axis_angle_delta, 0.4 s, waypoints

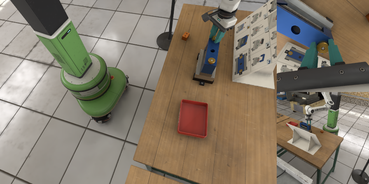R 824 171 981, 0 0 -100, -77 64 0, 28. Base. Camera 796 -507 1561, -27 40 -87, 90 43 -8

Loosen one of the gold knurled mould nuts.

position: 0.3 0.1 0.0; rotation: 0.00 -0.01 1.00 57.1; gripper: 0.0
base: 0.0 0.0 0.0
